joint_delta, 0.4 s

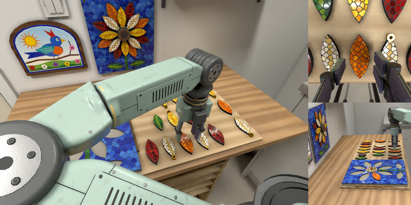R joints -68 110 71 135 63 89 -69, 534 -30 59, 0 0 -100, -3 -100 0, 50. Torso joints 578. Base. Camera 243 180 485, 72 -24 -65, -31 -95 1

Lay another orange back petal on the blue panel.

R497498506508509491491500 B500500500
